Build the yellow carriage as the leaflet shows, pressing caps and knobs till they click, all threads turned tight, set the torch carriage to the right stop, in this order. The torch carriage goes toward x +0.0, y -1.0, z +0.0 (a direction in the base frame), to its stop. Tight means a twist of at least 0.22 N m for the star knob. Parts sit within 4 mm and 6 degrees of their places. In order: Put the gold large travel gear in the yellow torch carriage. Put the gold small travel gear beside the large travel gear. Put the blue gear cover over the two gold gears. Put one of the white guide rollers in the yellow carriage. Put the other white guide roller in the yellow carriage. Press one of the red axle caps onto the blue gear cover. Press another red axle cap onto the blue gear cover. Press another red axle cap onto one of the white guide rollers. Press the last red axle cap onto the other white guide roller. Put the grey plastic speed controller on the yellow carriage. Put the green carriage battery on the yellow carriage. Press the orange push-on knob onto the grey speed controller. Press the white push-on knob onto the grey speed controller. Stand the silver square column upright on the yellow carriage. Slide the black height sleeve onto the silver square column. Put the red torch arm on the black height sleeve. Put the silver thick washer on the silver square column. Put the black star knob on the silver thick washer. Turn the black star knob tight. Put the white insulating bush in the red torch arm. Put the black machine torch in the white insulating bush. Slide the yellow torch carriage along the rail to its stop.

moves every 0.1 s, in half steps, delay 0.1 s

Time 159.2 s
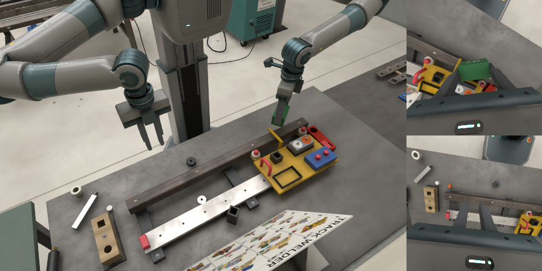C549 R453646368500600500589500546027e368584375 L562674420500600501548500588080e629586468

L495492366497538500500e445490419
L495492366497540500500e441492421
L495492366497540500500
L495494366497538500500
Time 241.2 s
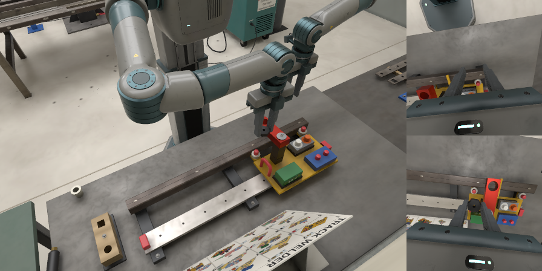C549 R543655387500600499590501543037e464585358 L573666439500600500588500547050e639577488

R576484492
R548508495
R520516498
R504510499
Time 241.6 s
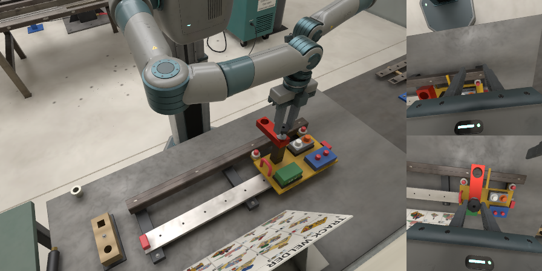C549 R554654386500600498590501543037e472584360 L573666439500600500588500547050e639577488

hold
hold
hold
R498498501498502501500
hold
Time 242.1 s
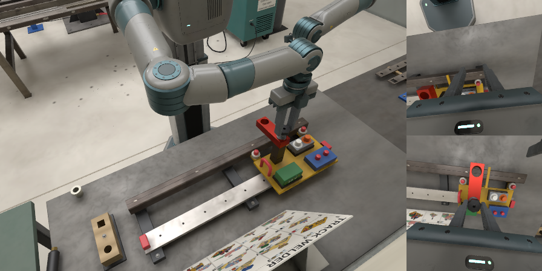C549 R554655386501600498590500543037e473585361 L573666439500600500588500547050e639577488

R496500501
R493502500
R493504500
R494506502
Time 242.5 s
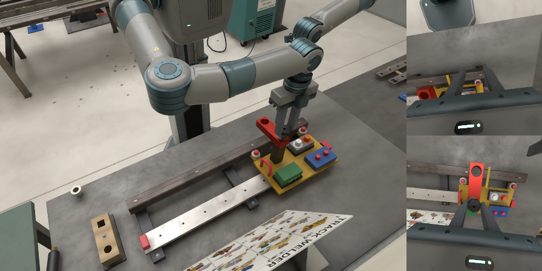C549 R554655386500600497591501542037e473585361 L573666439500600500588500547050e639577488

R496506501
R496508501
R497510500
R497512500
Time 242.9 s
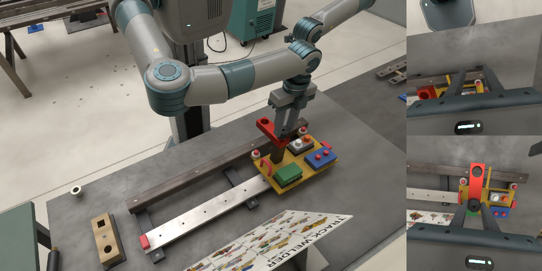C549 R554657386500600497591501542037e473586361 L573666439500600500588500547050e639577488

R498510501500500500500
hold
hold
R498502501500516500500
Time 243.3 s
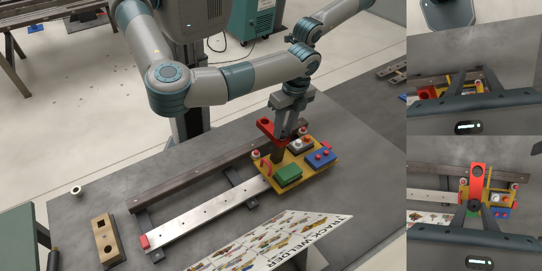C549 R554658385500600497591501542037e473586361 L573666439500600500588500547050e639577488

R498502501500536500500
R497502500503570500500
R497502500504600499500
R497502500503620498500
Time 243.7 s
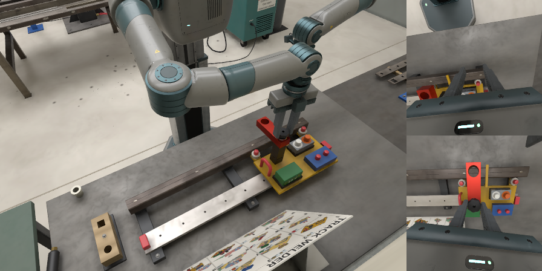C549 R554658385499600498597501525037e473587361 L573666439500600500588500547050e639577488

R497502500503628498500
R497502500503628498500
R497502500503630498500
R498502501502630499500
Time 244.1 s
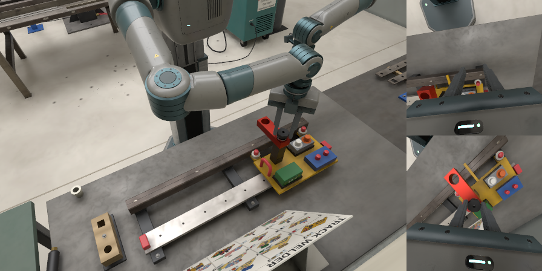C549 R554658385500600500589500455037e472590362 L573666439500600500588500547050e639577488

R498502501502630499500
R498502501500630500500
R498502501500630500500
R498502501500630500500
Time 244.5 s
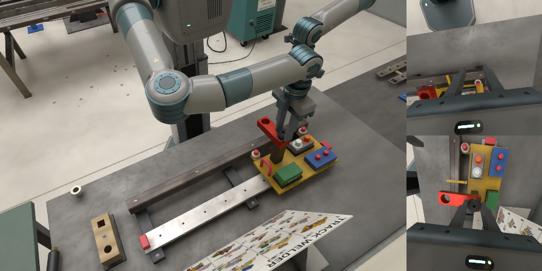C549 R554658385500600500525500403037e472594362 L573666439500600500588500547050e639577488

R496502501499630498500
R496502501499630498500
R496502501499630498500
R496502501500630500500
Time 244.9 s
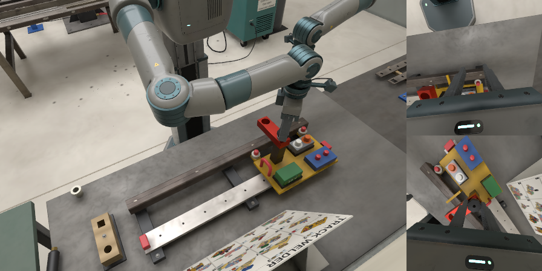C549 R554658385501600499451500413037e472598363 L573666439500600500588500547050e639577488

R496502501500630500500
R496502501500630500500
R497502502500630500500e504502502
R497502502500628500500
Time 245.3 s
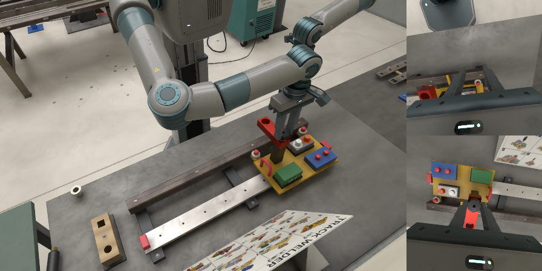C549 R554658384501600499404500471037e472602364 L573666439500600500588500547050e639577488

R497502502500628500500
R497502502500630500500
R497502502500626500500
R495502503500604500500
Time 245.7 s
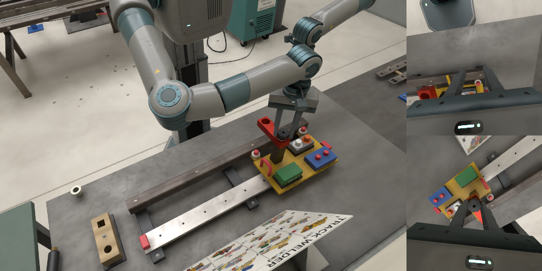C549 R554658384500600499410501544037e473604365 L573666439500600500588500547050e639577488

R494502502503576500500e502512506
R496502501503544500500
hold
R497502502501508502500
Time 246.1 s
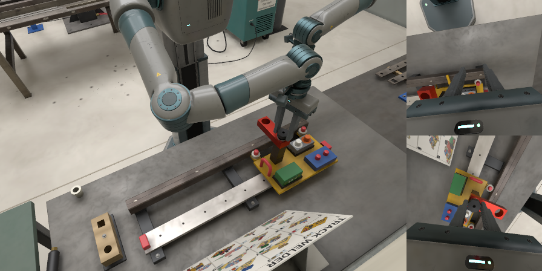C549 R554658384500600499435501576037e472605366 L573666439500600500588500547050e639577488

hold
hold
hold
R495502503500500500517
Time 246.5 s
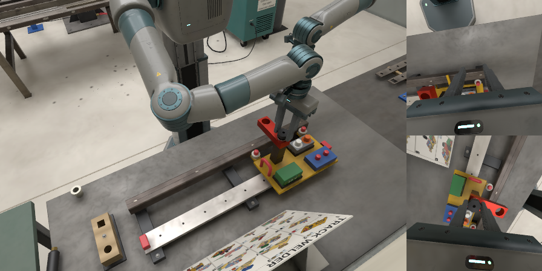C549 R554658384500600499438501578037e473605366 L573666439500600500588500547050e639577488

hold
hold
hold
R496498501501492502500
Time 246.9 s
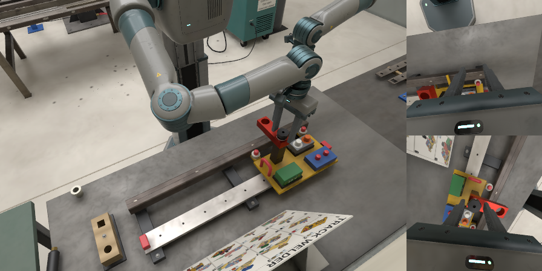C549 R554659385500600499438501578054e473605366 L573666439500600500588500547050e639577488

R497498500500476500500
R497498500500448500500
R498498501500414500500
R498498501500388500500
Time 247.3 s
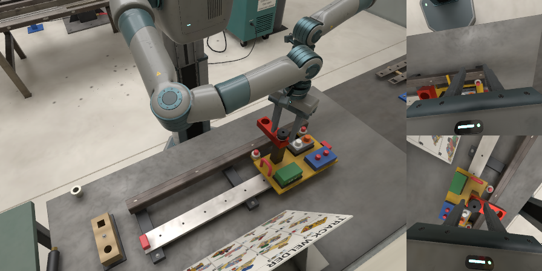C549 R554659385499600499424500565054e473605366 L573666439500600500588500547050e639577488

R498496501500374500500
R497496500503372500500
R498498501503370500500
R498498501500370500500
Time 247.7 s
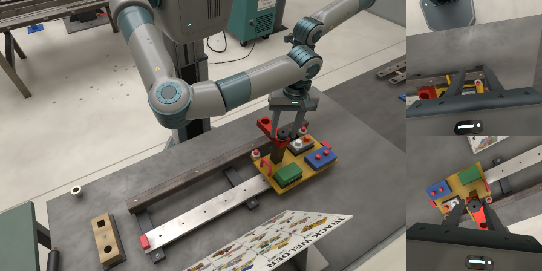C549 R554659385499600499401499489054e472599364 L573666439500600500588500547050e639577488

R498498501500370500500
R497498502500370500500
R498496501502370499500
R497498502502370499500
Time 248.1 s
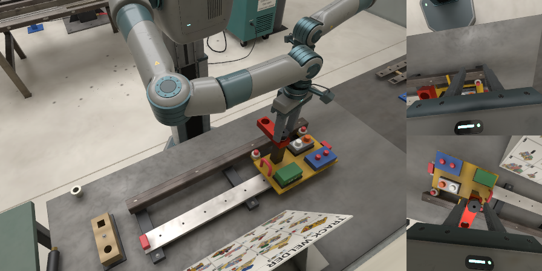C549 R554659385500600499437499423054e472595362 L573666439500600500588500547050e639577488

R498496501502370499500
R496498501500370500500
R497498500500370500500
R498498501500370500500
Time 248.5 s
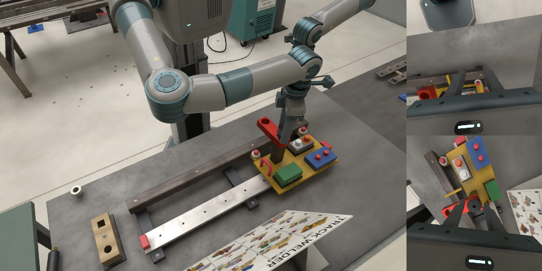C549 R554659385500600500509500400054e472591362 L573666439500600500588500547050e639577488

R498498501501370502500
R498498501501370502500
R497498500500370500500
R497498500500370500500
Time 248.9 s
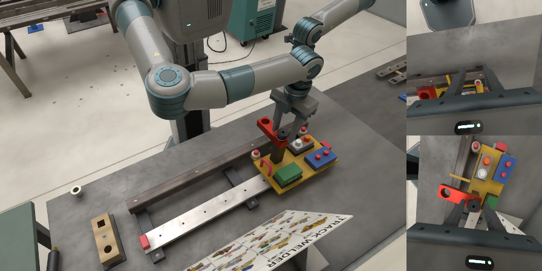C549 R554659385500600500569500428054e473589361 L573666439500600500588500547050e639577488

R497496502500368500500
R497498502500368500500
R497498502500370500500
R498498501500370500500
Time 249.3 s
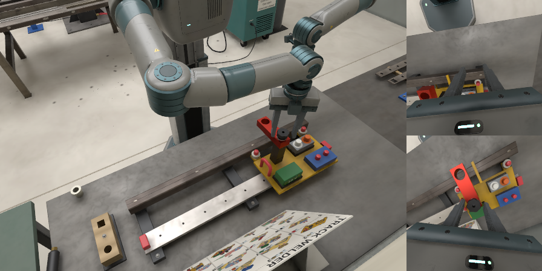C549 R554659385500600500600500506054e473585361 L573666439500600500588500547050e639577488

R497496500500370500500
R498498501500370500500
R498498501500370500500
R498498501501370502500
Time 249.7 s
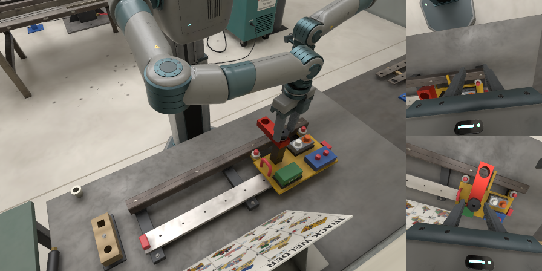C549 R554658385500600500567500574054e473583361 L573666439500600500588500547050e639577488

R497496500500370500500
R497498500500384500500
R497498500500410500500
R497498502500442500500
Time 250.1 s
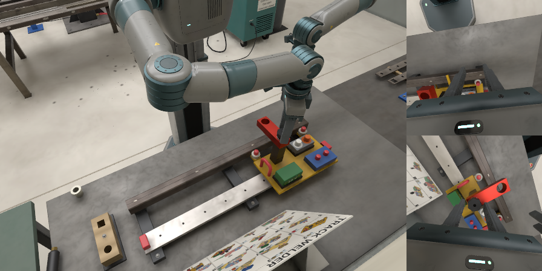C549 R555658385500600500510500599054e473582361 L573666439500600500588500547050e639577488

R497498502500470500500
hold
hold
R498498501500500500460
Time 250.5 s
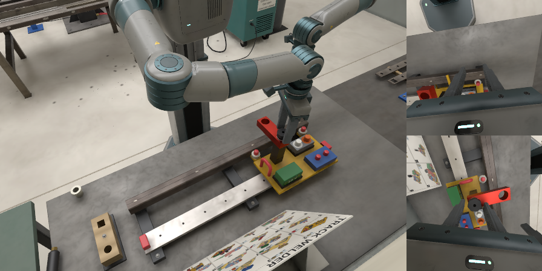C549 R554658385500600500491500600054e473581361 L573666439500600500588500547050e639577488

R498498501500500500460
R497498500500500500462
hold
hold
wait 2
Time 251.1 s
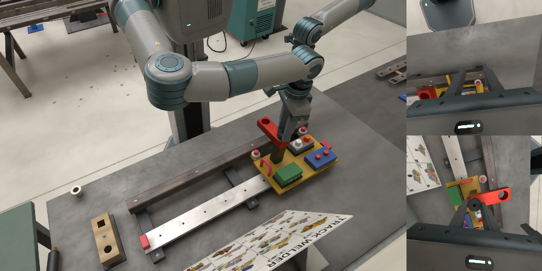C549 R555658385500600500491500600037e474581361 L573666439500600500588500547050e639577488

hold
R494498502
R493498500
hold
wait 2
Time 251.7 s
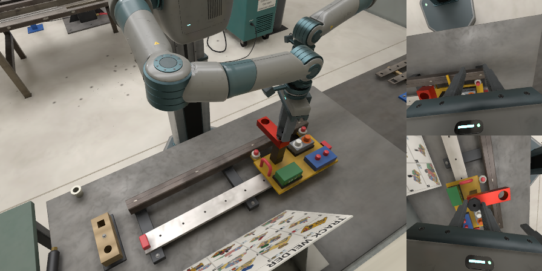C549 R554658385500600500491500600037e473581360 L573666439500600500588500547050e639577488

R496498501500516500500
R496500501500538500500
R496500501498572501500
R496500501498600501500
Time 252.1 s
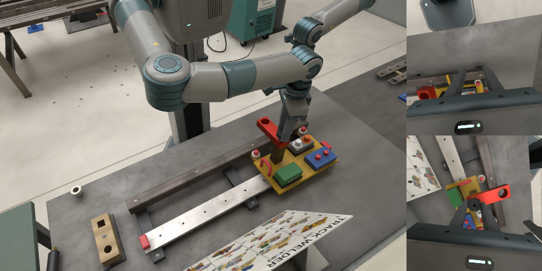C549 R554658385500600500510500599037e473582360 L573666439500600500588500547050e639577488

R497500500498620501500
R497500500500628500500
R497500500500630500500
R496498501500632500500
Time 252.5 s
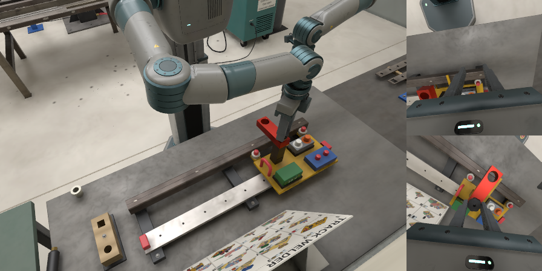C549 R554658385500600500567500574037e473583361 L573666439500600500588500547050e639577488

R496498501500632500500
R496498501498632501500
R497498502498630501500
R497498502500630500500
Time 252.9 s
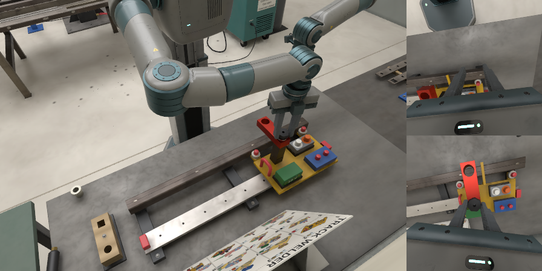C549 R554658384500600500600500506037e472585361 L573666439500600500588500547050e639577488

R497498502500630500500
R497498502500632500500
R497498502501632502500
R497498502502632499500
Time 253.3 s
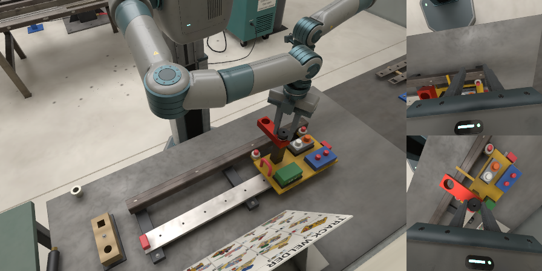C549 R554658385500600499569499427037e472588361 L573666439500600500588500547050e639577488

R497498502502630499500
R497498502502630499500
R498498501502630499500
R498498501502632499500
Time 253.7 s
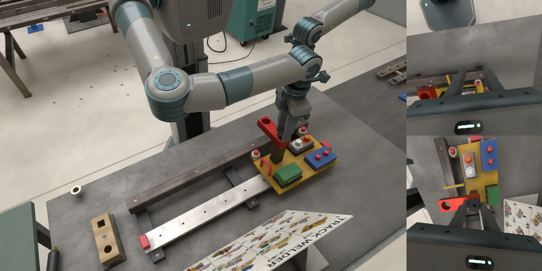C549 R554658385500600499508499400037e472591362 L573666439500600500588500547050e639577488

R498498501502632499500
R498498501500632500500
R498498501500630500500
R498498501499630498500
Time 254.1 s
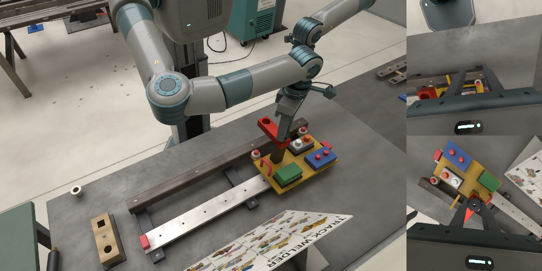C549 R554659385499600500429499430037e472595363 L573666439500600500588500547050e639577488

R498498501499632498500
R498498501499632498500
R498498501499632498500
R497498500499630498500
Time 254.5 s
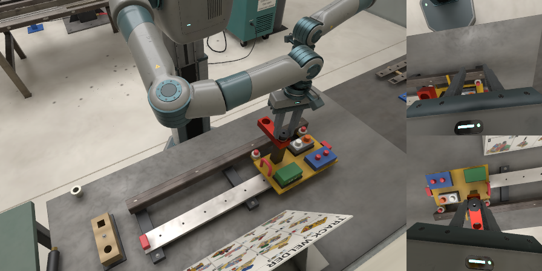C549 R554659385499600500400499500037e473599364 L573666439500600500588500547050e639577488

R497496500499630498500
R497496500499626498500
R497498500499604498500
R496498501500576500500
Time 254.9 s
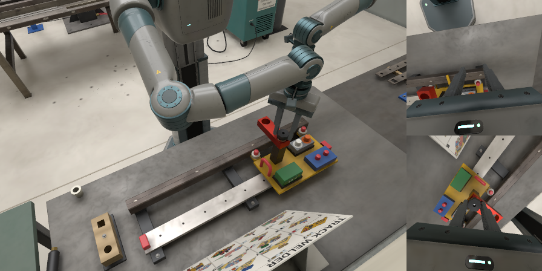C549 R554659385499600500421500561037e473603365 L573666439500600500588500547050e639577488

R496498501500544500500
hold
hold
R496498501500502500500
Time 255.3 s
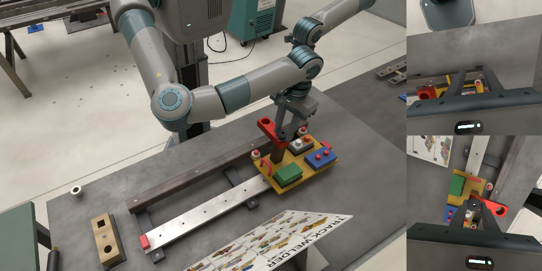C549 R554659385500600500440500580037e473605366 L573666439500600500588500547050e639577488

hold
hold
R496498501500500500517
hold
hold
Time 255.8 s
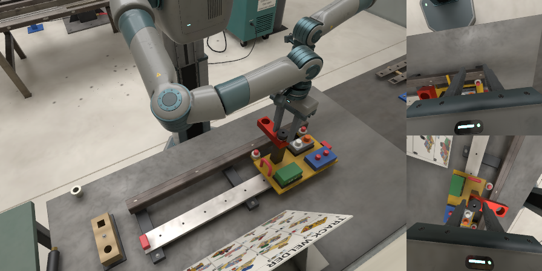C549 R554659385500600500440500580054e472605366 L573666439500600500588500547050e639577488

R498498501
R498498501500492500500
R498498501500476500500
R498498501500448500500
R497498500500414500500
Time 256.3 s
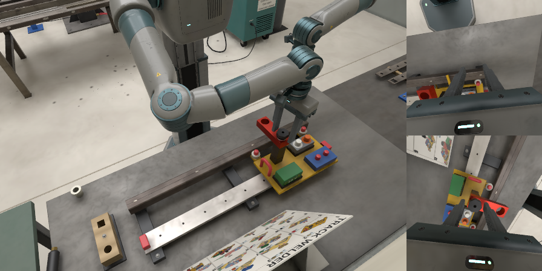C549 R554659385499600500434500575054e473605366 L573666439500600500588500547050e639577488

R496498501500388500500
R496498501500374500500
R497498502500370500500
R498498501502370499500
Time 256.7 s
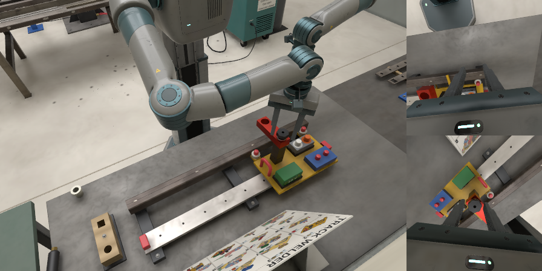C549 R554659385499600500402499520054e472600364 L573666439500600500588500547050e639577488

R498496501502370499500
R498498501502370499500
R497498502500368500500
R497498502500368500500
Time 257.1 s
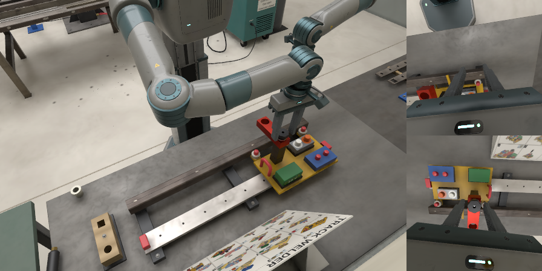C549 R554659385500600500416500446054e472596363 L573666439500600500588500547050e639577488

R496498501500368500500
R497498500500370500500
R497498500500370500500
R498498501500370500500
